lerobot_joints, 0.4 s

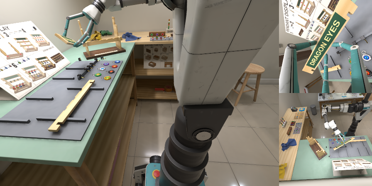R joints 94 102 -94 110 -61 44 -22, 522 -385 994, 61 45 -65, -70 -7 -71, 55, tips 0 -41 200, 24 17 198, -26 17 198. Torso joints 298. Base. Camera 118 256 1143, 10 -81 -58, -99 -9 -5
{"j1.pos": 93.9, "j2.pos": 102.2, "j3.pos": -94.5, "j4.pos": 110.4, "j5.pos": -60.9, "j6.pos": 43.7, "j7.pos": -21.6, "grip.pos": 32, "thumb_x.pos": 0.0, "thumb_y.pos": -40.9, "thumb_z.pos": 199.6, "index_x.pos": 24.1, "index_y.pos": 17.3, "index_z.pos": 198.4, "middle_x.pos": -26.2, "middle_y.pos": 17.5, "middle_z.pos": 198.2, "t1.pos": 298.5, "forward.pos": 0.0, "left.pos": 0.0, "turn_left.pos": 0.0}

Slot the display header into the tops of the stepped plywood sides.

{"j1.pos": 110.7, "j2.pos": 118.7, "j3.pos": -114.6, "j4.pos": 111.8, "j5.pos": -47.4, "j6.pos": 16.8, "j7.pos": -51.3, "grip.pos": 23, "thumb_x.pos": 0.0, "thumb_y.pos": -29.6, "thumb_z.pos": 197.5, "index_x.pos": 21.0, "index_y.pos": 8.7, "index_z.pos": 196.7, "middle_x.pos": -24.0, "middle_y.pos": 10.8, "middle_z.pos": 197.2, "t1.pos": 299.2, "forward.pos": 0.0, "left.pos": 0.0, "turn_left.pos": 0.0}
